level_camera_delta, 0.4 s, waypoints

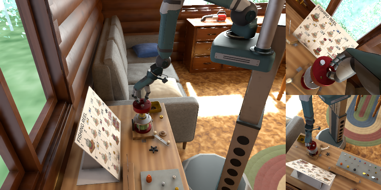R -14 631 931, 1 100 -3, -99 1 -14, 18, tips 15 31 124, 21 65 125, 4 62 124. Base. Camera 839, -1 54 84, 100 1 0

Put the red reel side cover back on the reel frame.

R500547500499502500485t503519494i500486496m501496498 B500500500
